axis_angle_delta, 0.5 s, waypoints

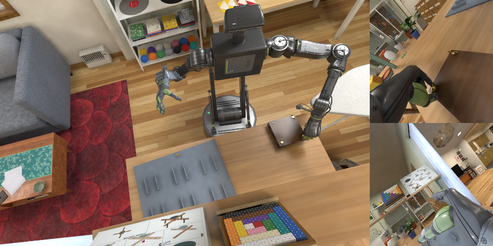R 316 -397 1211, 79 61 -8, 60 -73 32, 96, tips 15 -12 123, 21 106 124, 4 106 125, -13 107 122, -28 104 102. L 479 334 909, 0 0 -100, -93 36 0, 7, tips 15 -31 125, 15 -63 126, 6 -44 75, -10 -40 66, -21 -39 59. Base. Camera 893 -239 2226, -41 -9 -91, 9 99 -14

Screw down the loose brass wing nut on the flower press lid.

right position: 0.0 0.0 0.0
left position: 0.2 0.1 0.0; rotation: 0.01 0.00 -1.00 38.7; gripper: 0.4; thumb: 0.0 0.0 0.0; index: 0.0 0.4 -0.1; middle: 0.0 0.0 0.0; ring: 0.0 0.0 0.0; little: 0.0 0.0 -0.1
base: 0.0 0.0 0.0
